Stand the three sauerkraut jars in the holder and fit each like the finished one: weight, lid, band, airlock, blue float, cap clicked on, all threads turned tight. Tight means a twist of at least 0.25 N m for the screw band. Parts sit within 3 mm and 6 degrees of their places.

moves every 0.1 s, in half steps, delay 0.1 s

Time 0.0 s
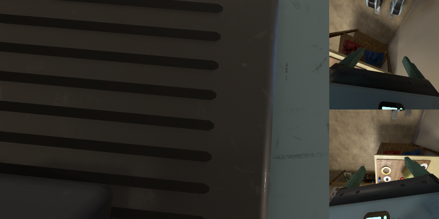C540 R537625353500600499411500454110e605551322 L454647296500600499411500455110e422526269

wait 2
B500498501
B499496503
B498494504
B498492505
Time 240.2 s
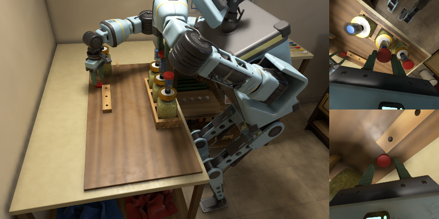C540 R425679507500600500470500405057e485615555 L506618477501600500553499415041e523580404

hold
hold
hold
L499508497503500499500
L497514495506500496500
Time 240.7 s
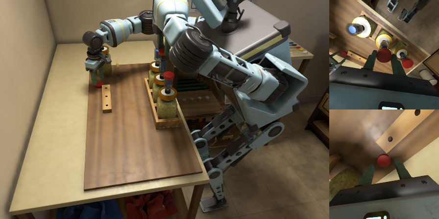C540 R425679507500600500470500405057e485615555 L506618477501600500553499415041e523580403

L497520495507500492500
L498524499508500490500
L498524499505498491500
L498520499504498495500
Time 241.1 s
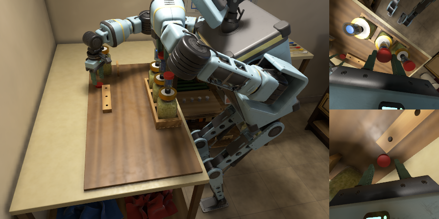C540 R425680507500600500470500405057e485615555 L505623476508600505554500416041e521585401

L500514500
L500512500
L500508500
L500506500
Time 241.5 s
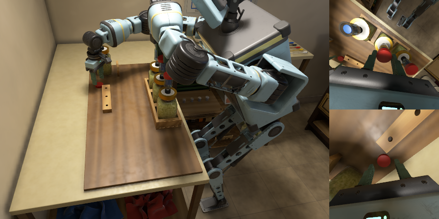C540 R425679507500600500470500405057e485615555 L505626476508599506554501416041e521587400

L500504500
hold
L502502501
L503500503
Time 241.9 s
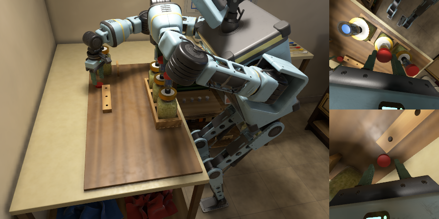C540 R425679507500600500470500405057e485615555 L505626476508599506554501416041e520587400

L503500503
hold
L502500501
hold
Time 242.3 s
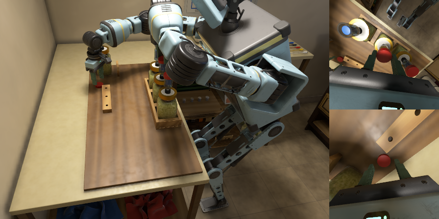C540 R425679507500600500470500405057e485615555 L506627477508599506554501416041e520587400

hold
hold
L500500500497500503500
L500502500496500507500
